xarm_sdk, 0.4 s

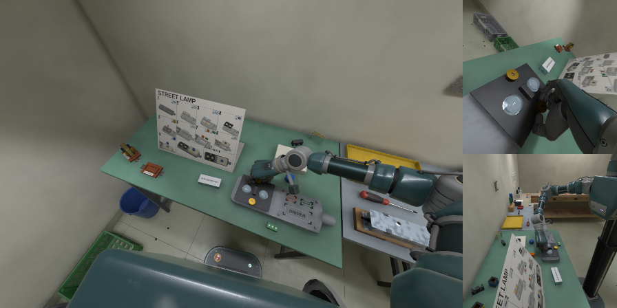R 424 -43 895, 5 2 -100, -10 99 1, 15, tips 14 27 107, 21 68 108, 7 45 69, -10 42 62, -21 41 56. Base. Camera 124 11 1510, 56 12 -82, 20 -98 0
arm.set_servo_cartesian([424.2, -42.5, 895.4, 179.2, 2.9, -174.3])
arm.set_gripper_position(130)
arm.move_thumb(13.5, 26.6, 106.7)
arm.move_index(21.4, 67.7, 108.4)
arm.move_middle(6.6, 44.8, 69.0)
arm.move_ring(-10.1, 42.2, 62.0)
arm.move_little(-21.4, 40.8, 56.2)
base.move(0.0, 0.0, 0.0)

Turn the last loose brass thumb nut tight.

arm.set_servo_cartesian([424.6, -42.3, 895.6, 179.2, 2.9, -174.3])
arm.set_gripper_position(0)
arm.move_thumb(8.6, 38.8, 104.7)
arm.move_index(26.4, 54.6, 105.4)
arm.move_middle(6.6, 44.8, 68.3)
arm.move_ring(-10.2, 42.2, 62.1)
arm.move_little(-21.0, 40.8, 56.2)
base.move(0.0, 0.2, 0.0)
